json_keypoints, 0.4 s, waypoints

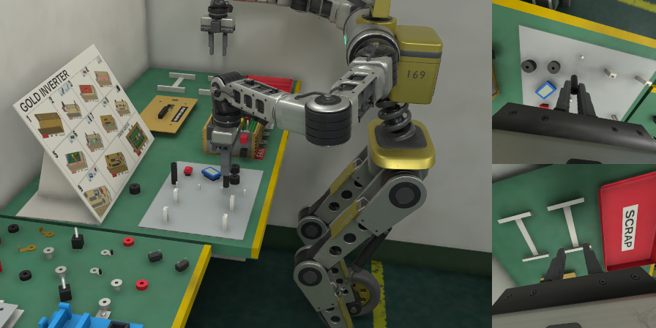R 518 -382 136, 0 0 -100, -100 5 1, 33. L 380 311 66, 1 0 -100, 5 100 0, 14. Base. Camera 209 1457 710, 9 -87 -48, -99 -12 3
{"right": {"points": [518.5, -382.3, 255.8, 544.5, -383.0, 135.7, 491.2, -380.4, 136.0]}, "left": {"points": [379.0, 311.0, 185.6, 380.6, 327.4, 65.5, 378.9, 293.8, 65.6]}, "base": [0.0, 0.0, 0.000]}

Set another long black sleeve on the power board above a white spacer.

{"right": {"points": [518.2, -382.3, 255.6, 544.3, -383.0, 135.5, 491.0, -380.4, 135.8]}, "left": {"points": [385.1, 283.2, 234.3, 384.7, 292.9, 114.3, 387.2, 273.0, 114.4]}, "base": [0.1, 0.0, 0.000]}
